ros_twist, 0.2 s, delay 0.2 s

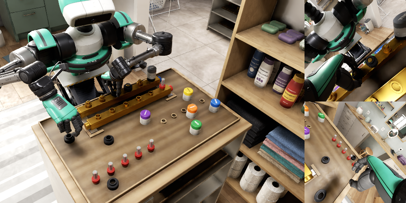R 581 -298 1023, 0 0 -100, 94 35 0, 28, tips 15 25 124, 24 68 125, 6 68 126, -10 40 66, -21 39 59. L 402 -18 942, 0 0 -100, 99 -14 0, 38, tips 15 -21 124, 24 -74 125, 6 -74 126, -10 -43 56, -22 -42 51. Base. Camera 1216 -487 1707, -57 49 -66, 60 80 6

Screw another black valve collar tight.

right_twist: {linear: {x: 0.000, y: 0.000, z: 0.000}, angular: {x: 0.00, y: 0.00, z: 0.00}}
right_gripper: {position: 0.027}
right_thumb: {thumb_x: 0.000, thumb_y: 0.000, thumb_z: 0.000}
right_index: {index_x: 0.000, index_y: 0.000, index_z: 0.000}
right_middle: {middle_x: 0.000, middle_y: 0.000, middle_z: 0.000}
right_ring: {ring_x: 0.000, ring_y: 0.000, ring_z: 0.000}
right_little: {little_x: 0.000, little_y: 0.000, little_z: 0.000}
left_twist: {linear: {x: 0.000, y: 0.000, z: 0.000}, angular: {x: 0.00, y: 0.00, z: 0.04}}
left_gripper: {position: 0.047}
left_thumb: {thumb_x: 0.000, thumb_y: 0.000, thumb_z: 0.000}
left_index: {index_x: 0.000, index_y: 0.000, index_z: 0.000}
left_middle: {middle_x: 0.000, middle_y: 0.000, middle_z: 0.000}
left_ring: {ring_x: 0.000, ring_y: 0.003, ring_z: 0.013}
left_little: {little_x: 0.002, little_y: 0.010, little_z: 0.013}
cmd_vel: {linear: {x: 0.000, y: 0.000}, angular: {z: 0.00}}
